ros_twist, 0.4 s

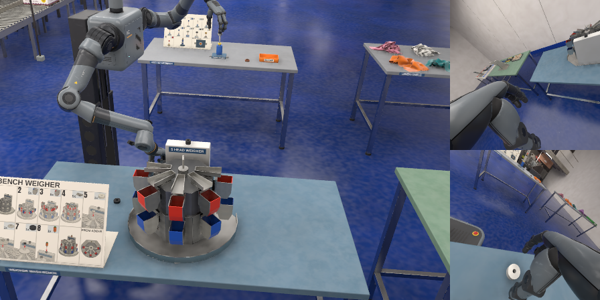R 327 -276 767, -1 0 -100, 37 93 0, 46, tips 17 3 125, 27 87 122, 6 44 75, -13 40 67. L 469 281 1313, 1 1 -100, -86 51 0, 69, tips 17 -4 124, 27 -89 125, 6 -89 125, -13 -40 67. Base. Camera 924 -1870 1865, -15 85 -51, 98 20 5

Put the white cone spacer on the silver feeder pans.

right_twist: {linear: {x: 0.002, y: -0.001, z: -0.011}, angular: {x: 0.00, y: 0.00, z: 0.00}}
right_gripper: {position: 0.029}
right_thumb: {thumb_x: 0.001, thumb_y: 0.033, thumb_z: -0.040}
right_index: {index_x: -0.002, index_y: -0.018, index_z: -0.017}
right_middle: {middle_x: 0.000, middle_y: 0.000, middle_z: 0.000}
right_ring: {ring_x: 0.000, ring_y: 0.000, ring_z: 0.000}
left_twist: {linear: {x: 0.000, y: 0.000, z: 0.000}, angular: {x: 0.00, y: 0.00, z: 0.00}}
left_gripper: {position: 0.069}
left_thumb: {thumb_x: 0.000, thumb_y: 0.000, thumb_z: 0.000}
left_index: {index_x: 0.000, index_y: 0.000, index_z: 0.000}
left_middle: {middle_x: 0.000, middle_y: 0.000, middle_z: 0.000}
left_ring: {ring_x: 0.000, ring_y: 0.000, ring_z: 0.000}
cmd_vel: {linear: {x: 0.000, y: 0.000}, angular: {z: 0.000}}
